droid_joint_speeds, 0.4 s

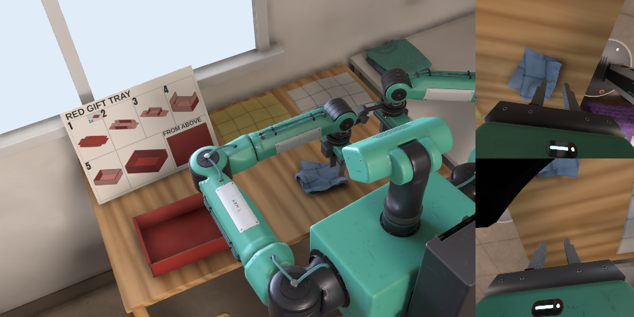R joints 91 72 -80 131 98 -98 -23, 417 -322 863, -1 1 -100, 99 -13 -1, 37. L joints 93 -1 -87 99 93 -93 3, 432 -145 843, 0 0 -100, -99 11 0, 33. Torso joints 453. Base. Camera -402 554 2040, 63 -29 -72, -51 -86 -9

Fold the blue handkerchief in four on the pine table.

[0.00, 0.00, 0.00, 0.00, 0.00, 0.00, 0.00, 0.67, -0.02, -0.02, -0.02, -0.02, -0.02, 0.01, 0.00, 0.70, 0.000, 0.000, 0.000, 0.000]
